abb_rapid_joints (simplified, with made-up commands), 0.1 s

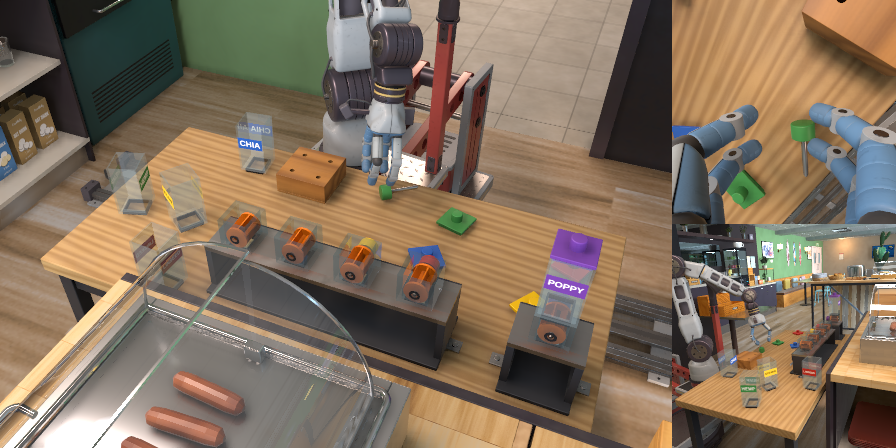R joints -45 -13 135 -13 47 -165, 581 208 77, 25 3 -97, -76 -62 -21, 45, tips 18 -30 146, 18 31 147, -18 30 146, -18 -30 146. Torso joints 165. Base. Camera 1538 699 865, -65 -40 -65, -52 86 -1
MoveAbsJ [-45.2,-12.7,135.1,-12.9,46.8,-165.2], v10, fine, tool0;
g_MoveTo 44.7;
Set_thumb [18.4,-30.1,146.4];
Set_index [18.4,30.6,146.7];
Set_middle [-18.4,30.4,146.4];
Set_ring [-18.4,-29.9,146.4];
Set_torso [164.7];
Set_base [0.0,0.0,0.0];

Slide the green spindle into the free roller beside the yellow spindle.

MoveAbsJ [-46.4,-13.8,137.9,-13.8,45.5,-165.6], v150, fine, tool0;
Set_thumb [18.4,-29.6,145.9];
Set_index [18.4,30.2,146.2];
Set_middle [-18.4,30.1,146.5];
Set_ring [-18.4,-30.2,146.4];
